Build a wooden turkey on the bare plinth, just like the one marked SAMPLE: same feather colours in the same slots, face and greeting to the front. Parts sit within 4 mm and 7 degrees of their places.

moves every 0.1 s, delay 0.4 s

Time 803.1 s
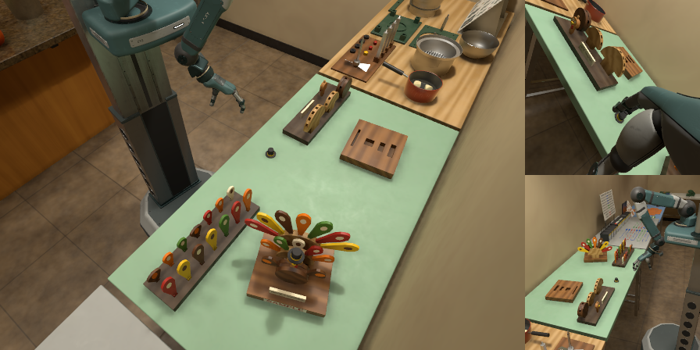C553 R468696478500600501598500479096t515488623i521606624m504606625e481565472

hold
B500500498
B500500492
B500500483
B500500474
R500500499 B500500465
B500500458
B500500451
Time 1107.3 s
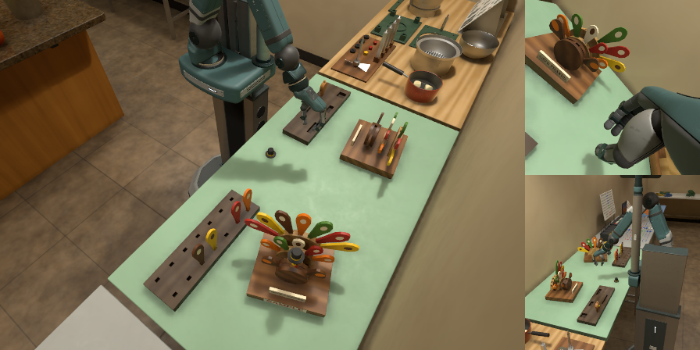C553 R538688442495600493583500445024t515527624i521566626m504566626e470570497

B532500495
B517500497
B509500499
B515500500
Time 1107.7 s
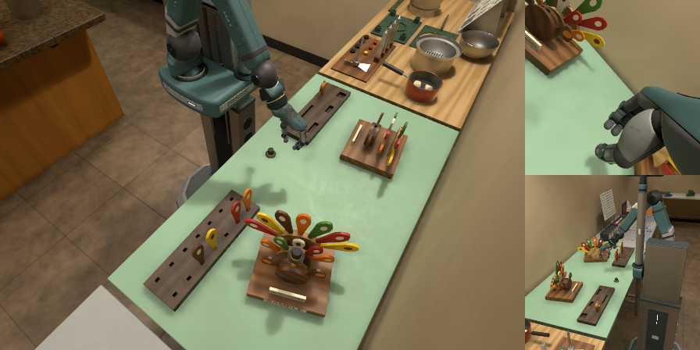C553 R522688423495600493582500443024t515527624i521566626m504566626e455570479

B530500500
B544500500
B553500500
B558500500
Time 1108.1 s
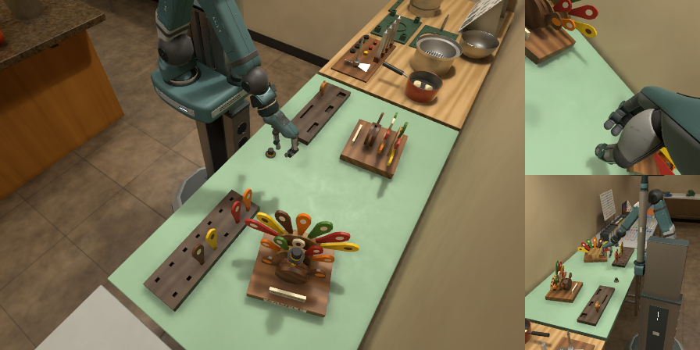C553 R518688418495600493582500442024t515527624i521566626m504566626e450570473

B557500499
B552500499
B543500499
B530500500
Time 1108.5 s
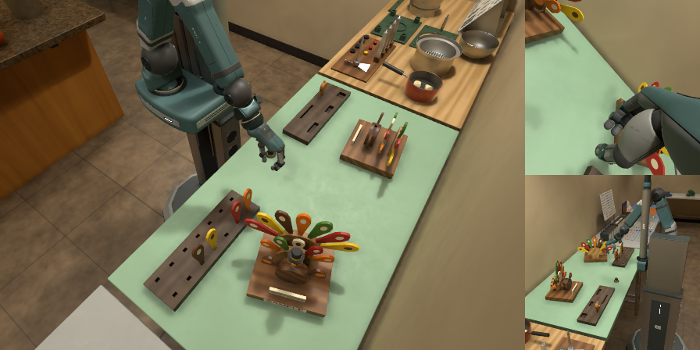C553 R504688401495600493582500442024t515527624i521566626m504566626e437570457

B514500500
hold
hold
hold
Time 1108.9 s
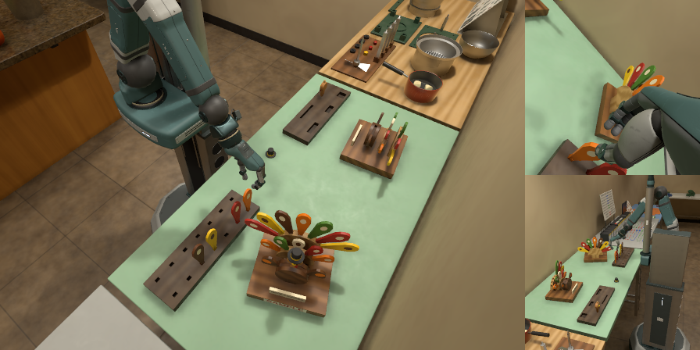C553 R491688386495600493582500442024t515527624i521566626m504566626e425570443

hold
hold
hold
R500514500t500499501i500501500
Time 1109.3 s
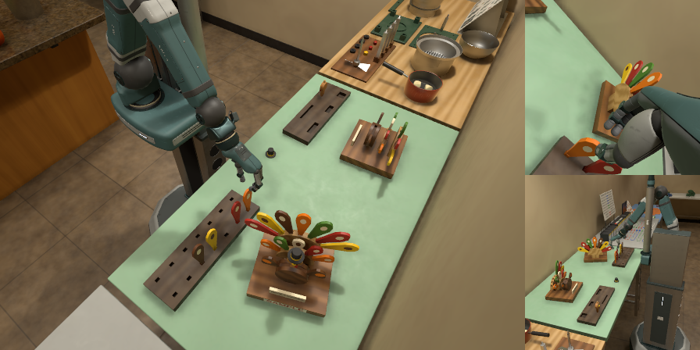C553 R491688386495600493582500442024t515527624i521566626m504566626e424570442

R499528498t500499501
R499531498t500499500
R499525499
R499514500
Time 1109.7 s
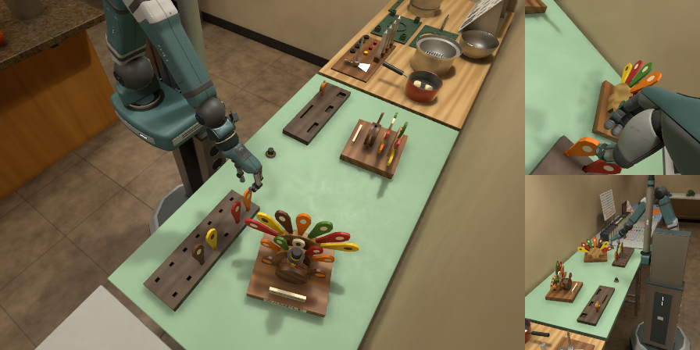C553 R491690386495600493582500442024t515527624i521566626m504566626e426570441

hold
hold
hold
Rt500505500i500494500m500494500
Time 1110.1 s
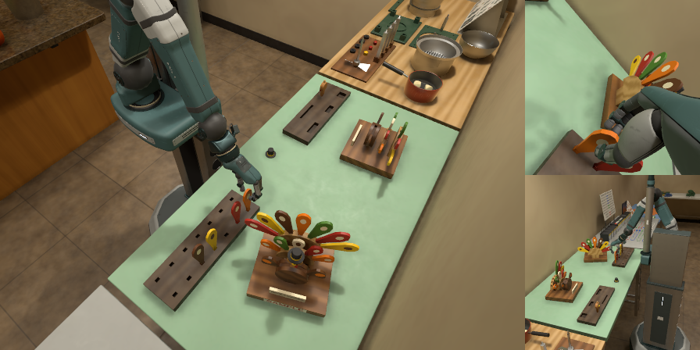C553 R491701385495600493582500442025t515526624i521567626m504566626e432574435

hold
Rt500505500i500494500m500494500
Rt500505500i500494500m500494500
Rt500504500i500494500m500494500
Rt500505500i500493499m500494499
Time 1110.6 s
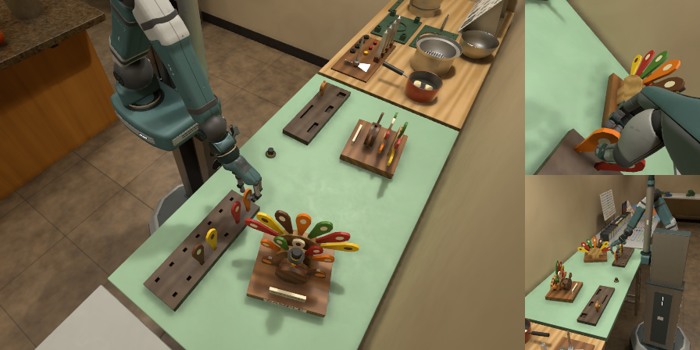C553 R491701385495600493582500442018t515530624i521563626m504562626e432575435

Rt500505500i500493499m500494499
Rt500501499i500498499m500499499
Rt501509497i500495498m500498499
Rt502516494i499491496m500496497
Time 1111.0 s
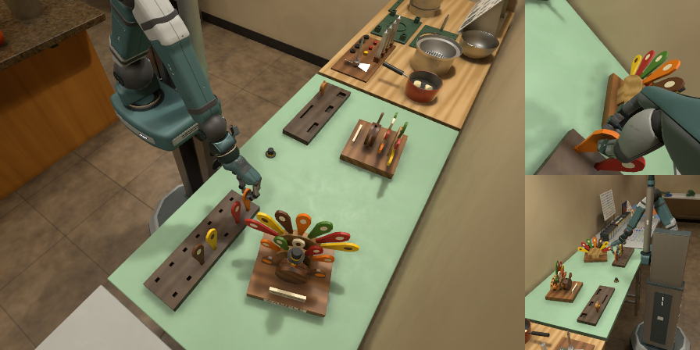C553 R491701385495600493582500442006t515534625i521556626m504555626e432575435

R500499500t502520492i499488495m500494497
R500496501t502519493
R500492501m500493497
R499487500
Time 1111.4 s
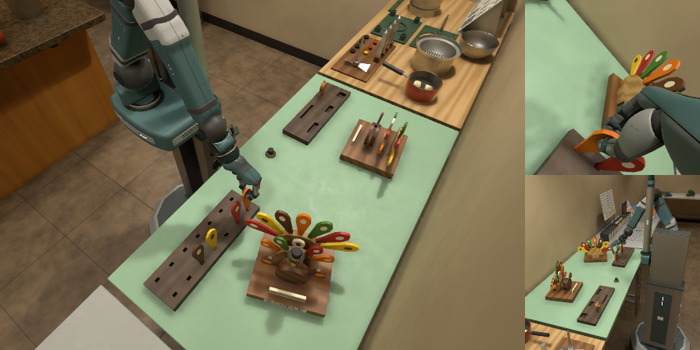C553 R491701385495600493582500442003t515536624i521554625m504554625e432575435

R499484500i499488495
R500480500
R500480500
R500487500
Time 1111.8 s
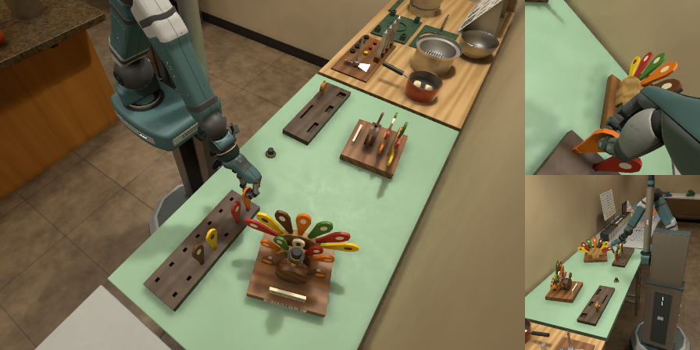C553 R491698385495600493582500442003t515536624i521554625m504554625e430573437

hold
hold
R500500500
Rt503518493
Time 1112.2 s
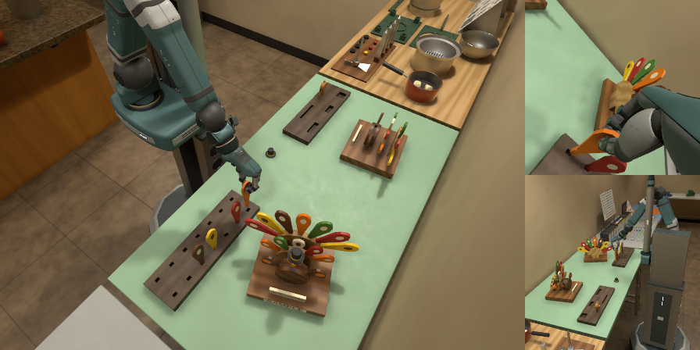C553 R491690385495600493582500442002t515536624i521554625m504554625e425570441

hold
hold
hold
Ri499489496
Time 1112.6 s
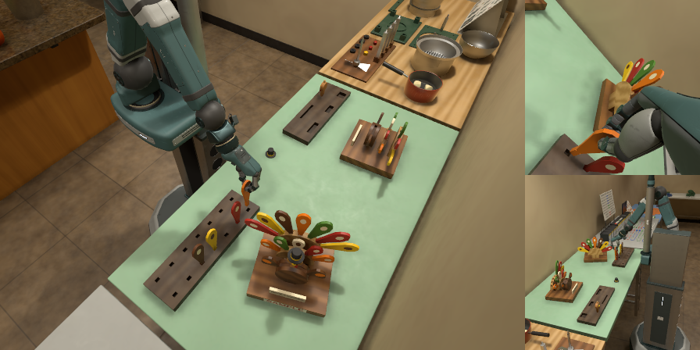C553 R491690385495600493582500442002t515536624i521554625m504554625e425570441

hold
hold
hold
hold
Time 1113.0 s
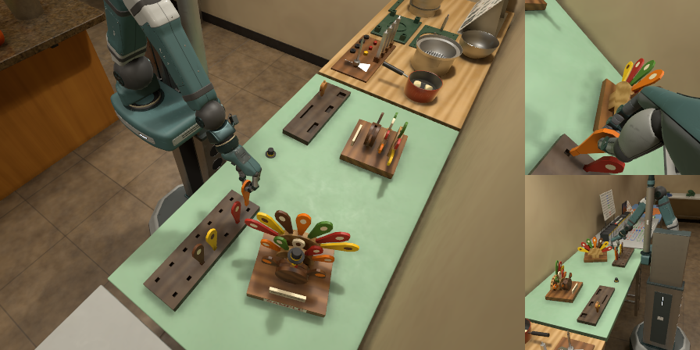C553 R491690385495600493582500442002t516537624i521555625m504554625e425570441

hold
R511488495500499500500
R523476490500498499500
R534471487500498499500
R541472485500497499500
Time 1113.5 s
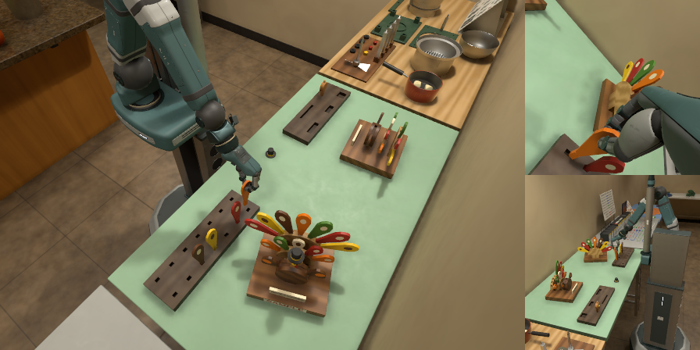C553 R491690385495600493582500442002t516537624i520555626m504554625e425570441

R545473484499497498500
R547473485499497498500
R548474487500497498500
R548474488500497498500
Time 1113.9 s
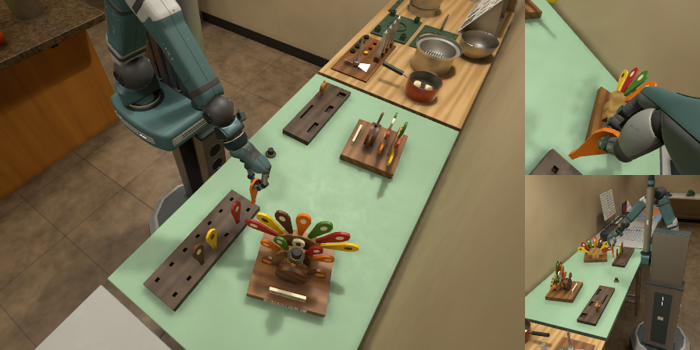C553 R502681381496600492583499444002t516537624i520555626m504554625e428571440

R548475489499497498500
R549475490499497497500
R549475492
R548476493500498498500
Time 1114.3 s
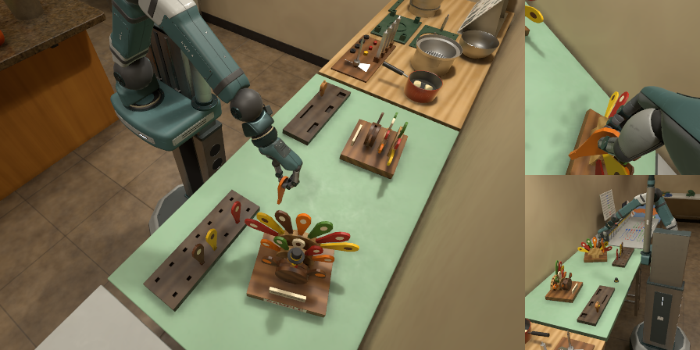C553 R522670374498600492585498448002t516537624i520555626m504554625e436576437

R544478494499497498500
R537481496499498498500
R522488498
hold
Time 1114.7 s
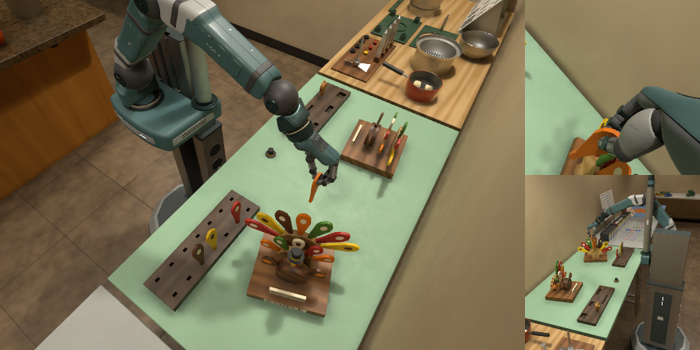C553 R543659370501600492587495451002t516537624i520555626m504554625e447584432

R500499501
hold
B499500500
B492500502
